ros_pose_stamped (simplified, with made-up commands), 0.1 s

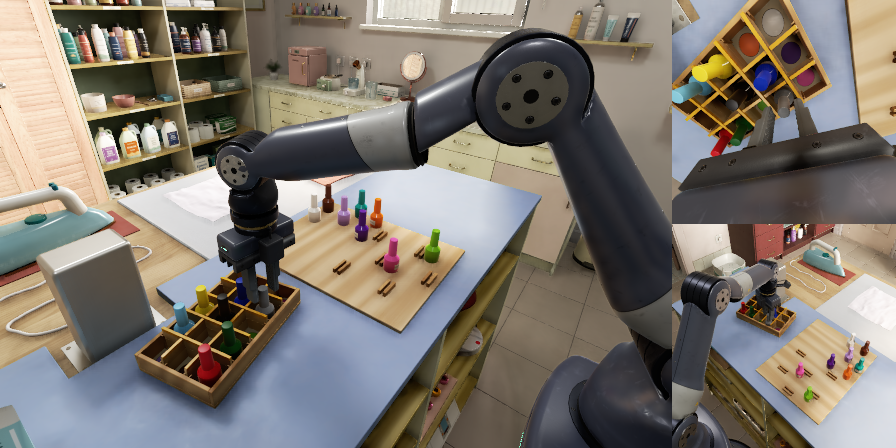R 592 201 84, -1 0 -100, -8 -100 0, 30. Base. Camera 205 499 492, 53 -68 -51, -78 -63 2
pose: {position: {x: 0.5917, y: 0.2011, z: 0.0842}, orientation: {x: -0.999, y: 0.039, z: 0.004, w: 0.001}}
gripper: {position: 0.0305}
base: {forward: 0.0000, left: 0.0000, turn_left: 0.000}

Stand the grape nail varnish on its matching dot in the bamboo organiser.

pose: {position: {x: 0.5927, y: 0.1877, z: 0.1182}, orientation: {x: -0.999, y: 0.039, z: 0.003, w: 0.001}}
base: {forward: 0.0000, left: 0.0002, turn_left: 0.000}
